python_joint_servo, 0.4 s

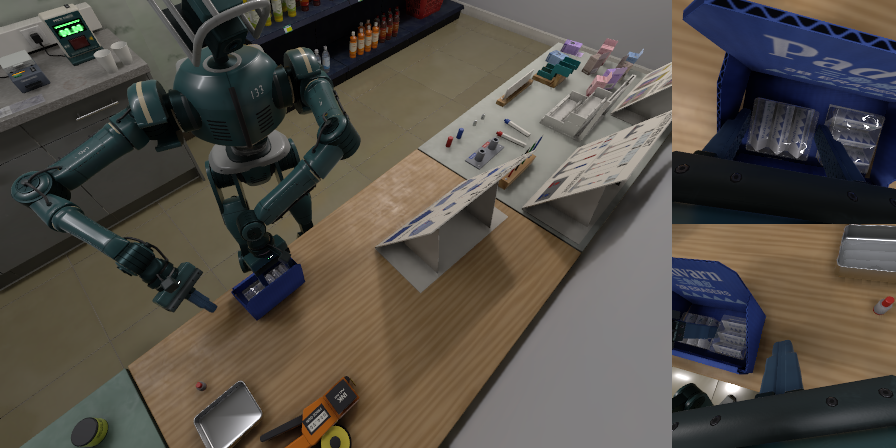R joints 79 64 -91 105 -93 39 -6, 534 -221 86, 47 48 -74, 71 -71 0, 0. L joints 98 -2 -118 81 -93 68 105, 484 -39 24, 25 10 -96, 35 -94 -1, 75. Torso joints 394. Base. Camera 921 -19 866, -53 20 -82, 37 93 -2
right.servo_j([1.384, 1.122, -1.588, 1.828, -1.622, 0.681, -0.107])
right.gripper.move(0.000)
left.servo_j([1.709, -0.032, -2.056, 1.420, -1.629, 1.182, 1.836])
left.gripper.move(0.075)
torso.move(0.394)
base.move(0.000, 0.000, 0.000)

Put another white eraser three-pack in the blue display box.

left.servo_j([1.806, -0.004, -1.980, 1.473, -1.556, 1.265, 1.819])
